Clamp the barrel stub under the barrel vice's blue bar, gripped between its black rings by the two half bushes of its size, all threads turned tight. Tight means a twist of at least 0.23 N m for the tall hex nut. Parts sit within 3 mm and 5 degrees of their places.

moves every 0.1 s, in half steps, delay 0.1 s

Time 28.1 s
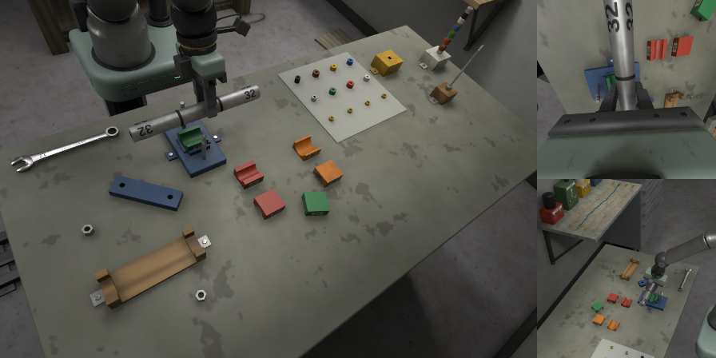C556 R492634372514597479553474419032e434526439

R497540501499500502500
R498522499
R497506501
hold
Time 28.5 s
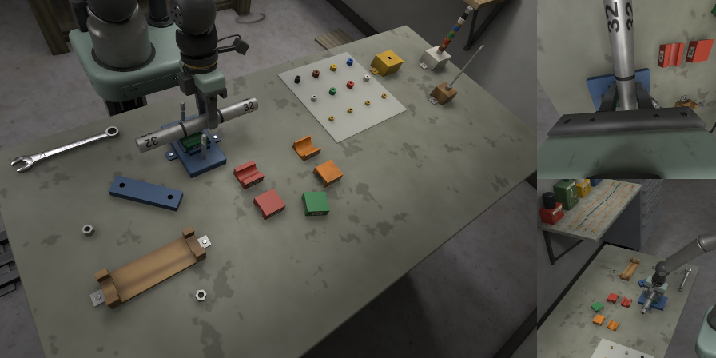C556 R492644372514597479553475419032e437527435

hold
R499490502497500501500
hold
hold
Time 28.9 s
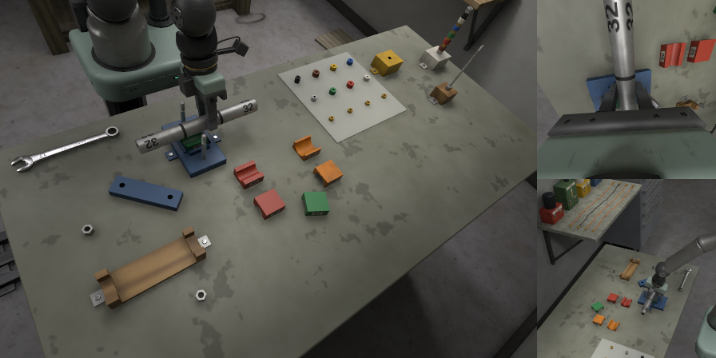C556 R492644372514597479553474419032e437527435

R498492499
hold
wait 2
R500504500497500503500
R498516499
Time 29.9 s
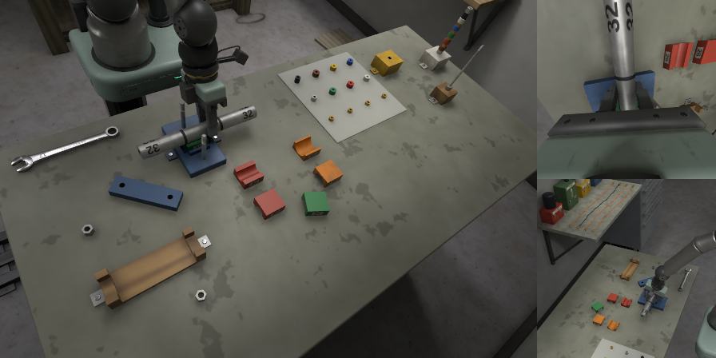C556 R492650372513597478553474419032e440528430

R499500502
hold
hold
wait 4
R500502500500500500510
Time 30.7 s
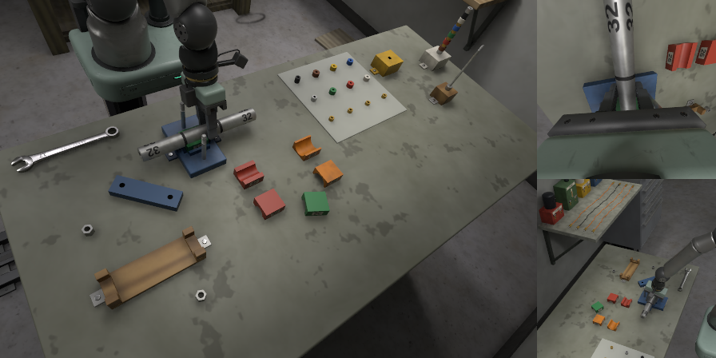C556 R492651372513597477553474419032e441528430

R500500500500500500507
R507498505
R515498512
R518500514
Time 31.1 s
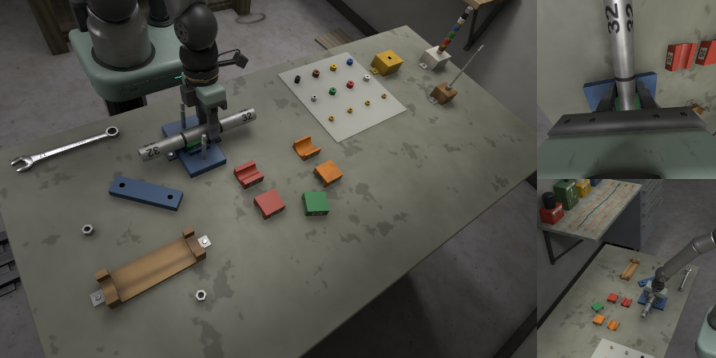C556 R493651373513596477553474420039e441528430

R517500511
R512500507
hold
hold
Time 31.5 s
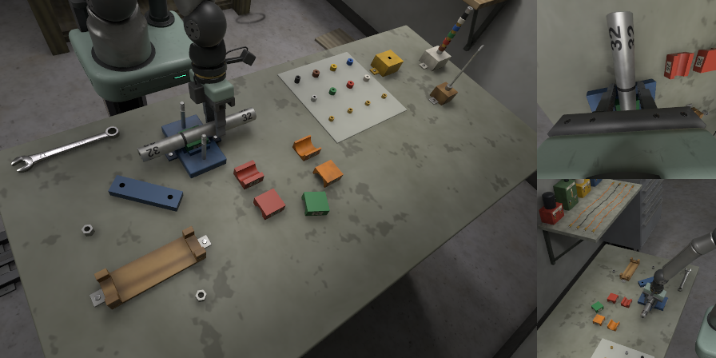C556 R496651375513597477553474419039e442528430

R500500500500500500485
hold
R500500500
hold
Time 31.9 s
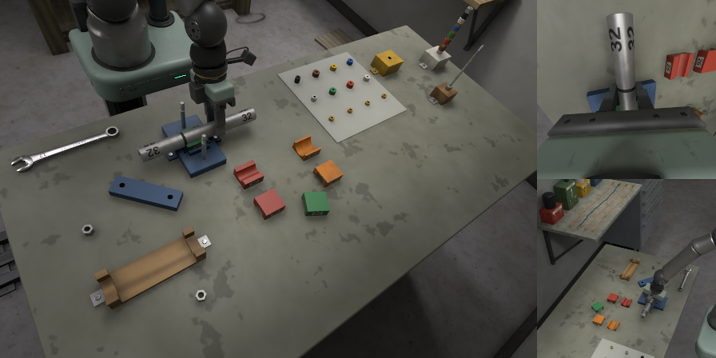C556 R496651375513597477553474419032e442528430

R498500499
R494500498500500500490
R490500494
R485500490
R481500488
R483500489
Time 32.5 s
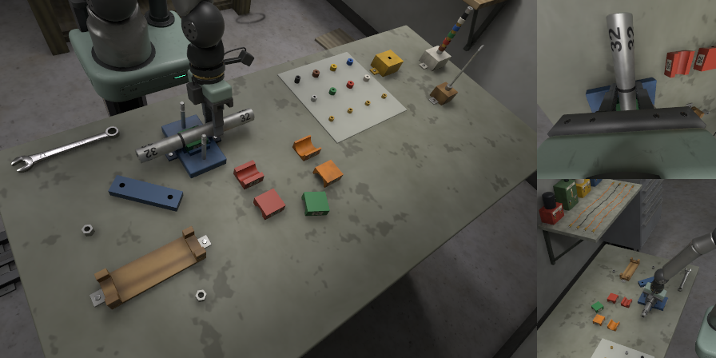C556 R494651374513597477553474419032e441528430

R486500492
R490500494
hold
hold
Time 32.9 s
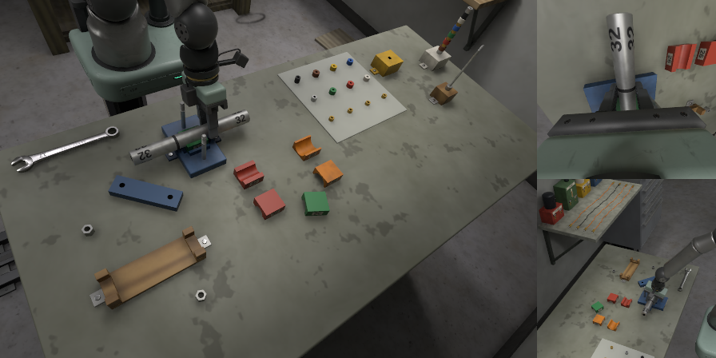C556 R492651372513596477553474419032e441528430

R498500499
hold
hold
hold
R498500499500500500510
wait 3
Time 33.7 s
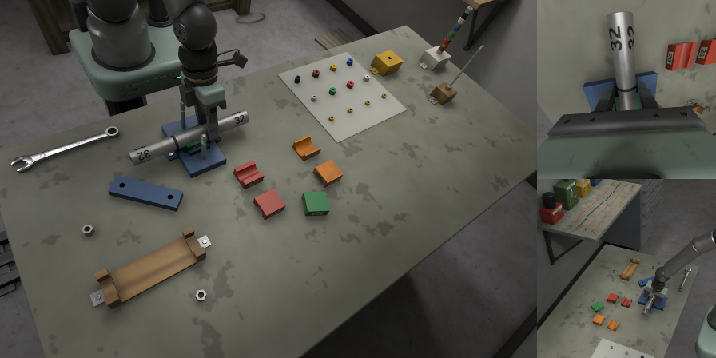C556 R491651372513597477553474419042e441528430

R499490502
R497472507
R509462504503514499500
R535464488505536493500
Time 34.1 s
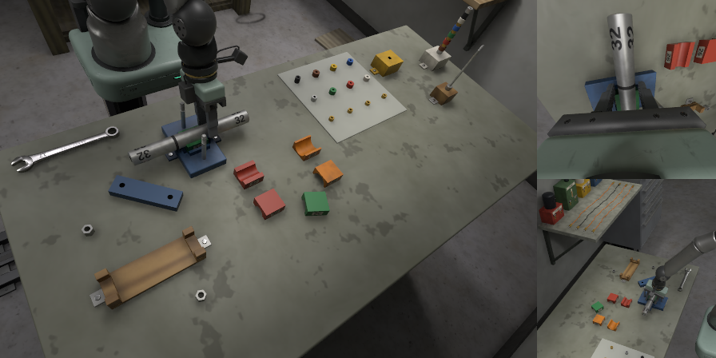C556 R491647373513597477552474418042e438527433

R557476475505552491500
R566488468504562489500
R569496465505566487500
R572502463505566487500
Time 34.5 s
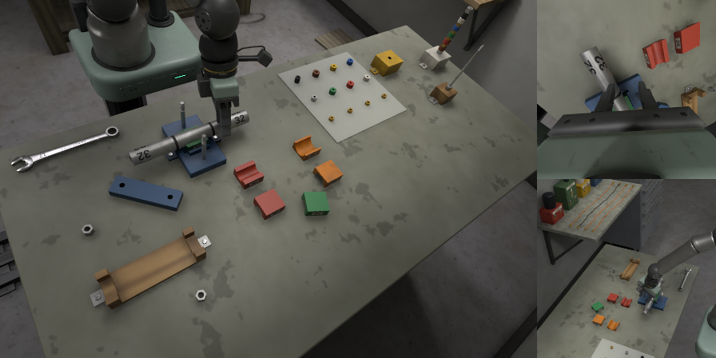C556 R504642367511597476512475404042e446530427

R573504462503566486500e563522471
R573504462503566486500
R572504463503564486524
R571504461502566484500
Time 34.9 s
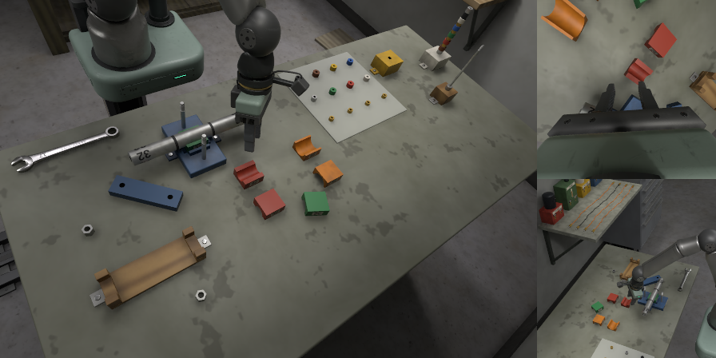C556 R520643359508596475461479410042e461536421

R572504463502566484500
R572504463502566484500
R573506462501564485500
R573506462499564485500
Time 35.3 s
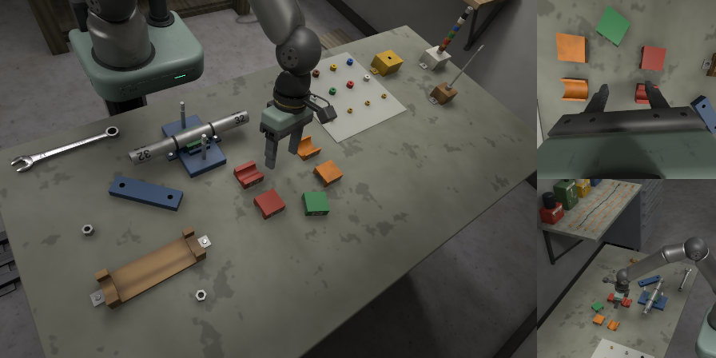C556 R536644350505596473420488441066e475544416

R570510463500562483500
R566516463500558483500
R549522467500544489500
R526528478500522496500
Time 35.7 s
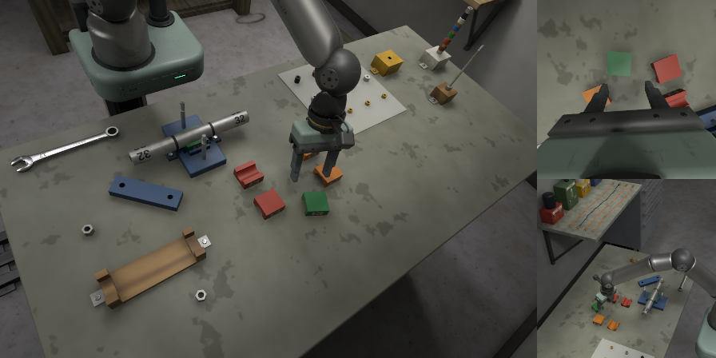C556 R551647342504596471402498483066e488555413

R507524488499506497500
hold
hold
hold
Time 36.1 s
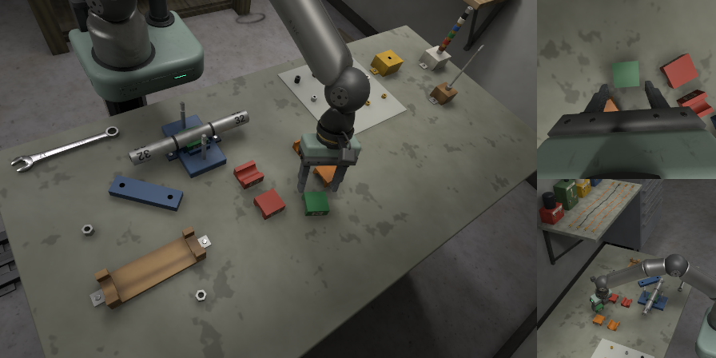C556 R553651340503596471401500488066e490558412

hold
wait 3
R500514496
R502526490498500499500
R502528488
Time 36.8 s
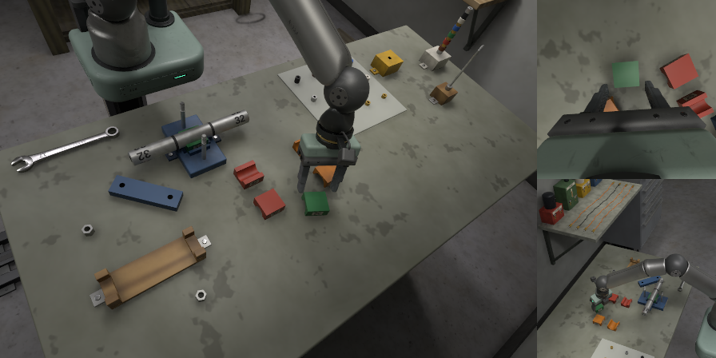C556 R553653339503596471401500488066e491559411

R501522492
R500514496
hold
hold
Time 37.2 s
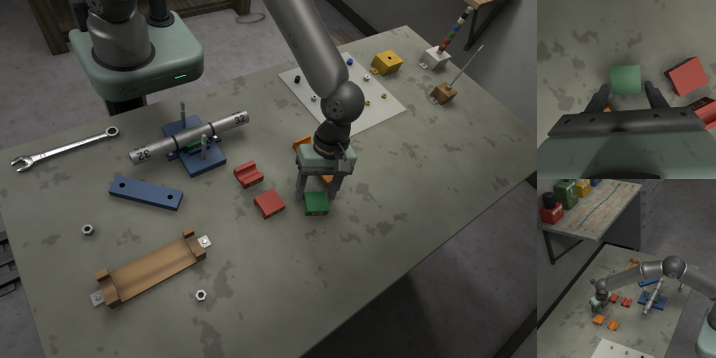C556 R553657337504595470401500488066e492561410

R500498500500500500477
hold
R500500500
hold
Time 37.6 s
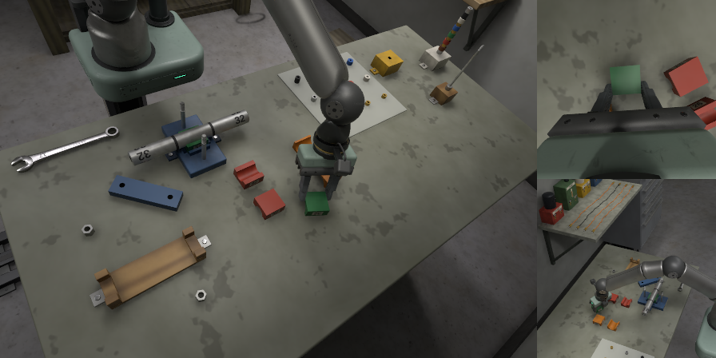C556 R553657337503595470401500488050e492561410

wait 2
R497480503500500500490
R487462506500498500500
R461452517501494498500
R433452530500488500500
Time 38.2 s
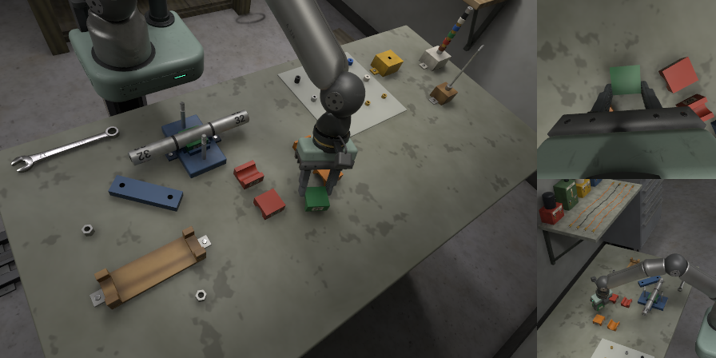C556 R549650339505595470401500486050e487555412

R417452537500484500500
R414458540502484501500
R411462541502484501500
R411460543501484503500
